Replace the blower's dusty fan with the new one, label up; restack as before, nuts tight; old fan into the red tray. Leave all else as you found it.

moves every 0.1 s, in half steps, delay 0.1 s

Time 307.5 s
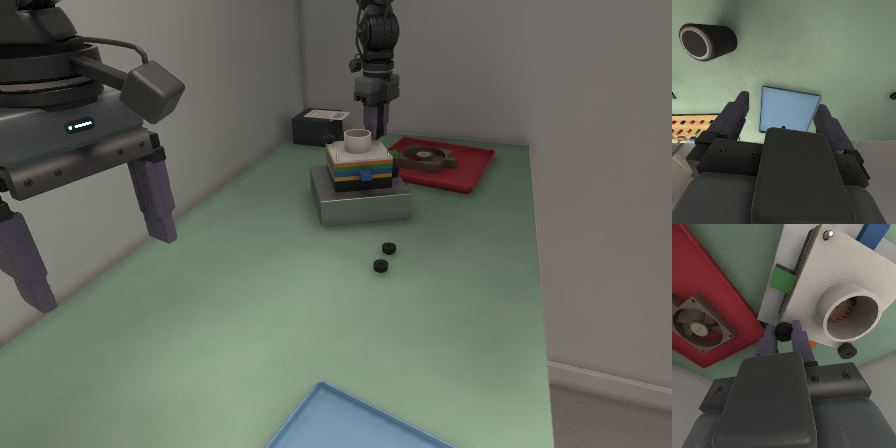C529 R519580489500600500413500450024e578471512 L454550321500600500552500585094e470462253

R500502500500610500500
R500502498500610500500
R500502498500610500500
R500502498500610500500e506504501
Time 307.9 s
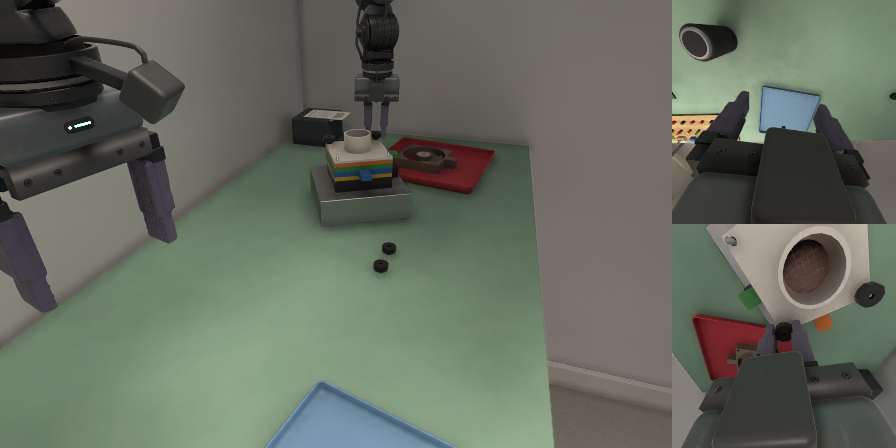C529 R519580489500600500405500531024e579474512 L454550321500600500552500585094e470463253

R500502500500610500500
R500502500500610502500
R500502500500610502500
R500502500500610502500
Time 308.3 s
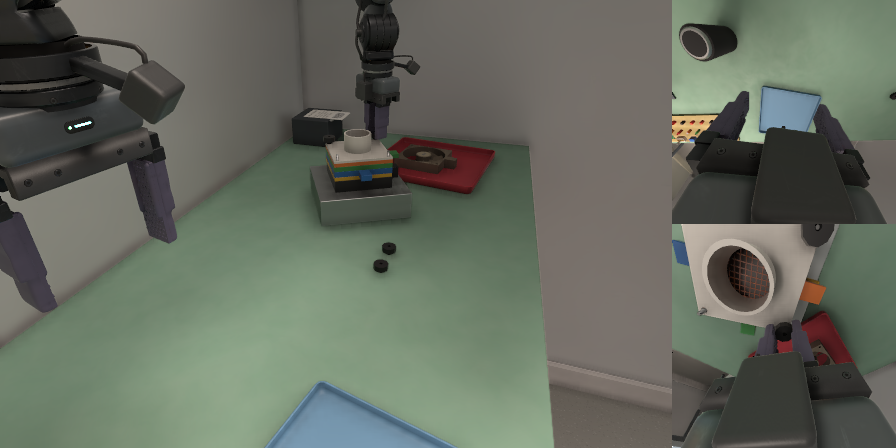C529 R519580489500600500460500592024e580476512 L454550321500600500552500585094e470462253

R500502500500610502500e506506499
R500502500500610502500
R500502500500610502500
R500502500500602502500
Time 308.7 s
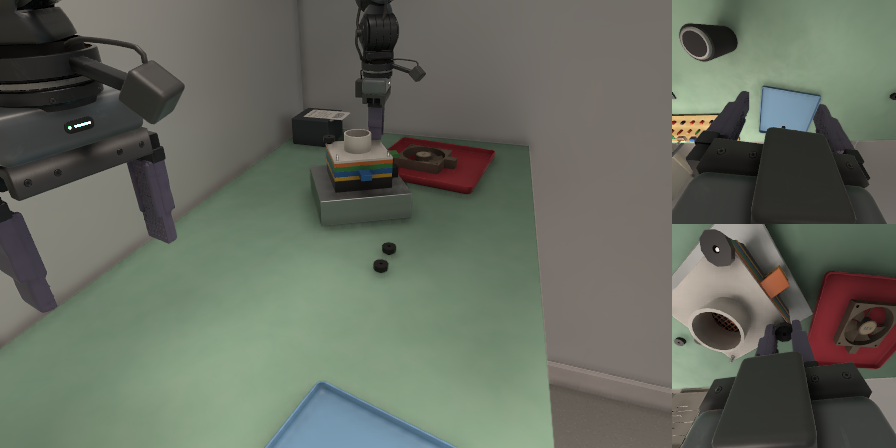C529 R519580489500600500542500591024e581478511 L454550321500600500552500585094e470463253

R500502500500564502500
hold
hold
hold
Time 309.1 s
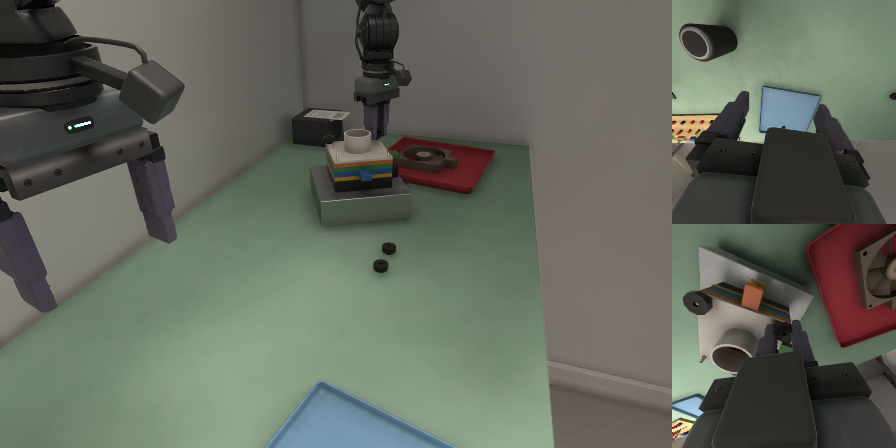C529 R519580489500600500574500567024e582479511 L454550321500600500552500585094e470463253

R500502500500500502510
R500502500500500502508
hold
hold
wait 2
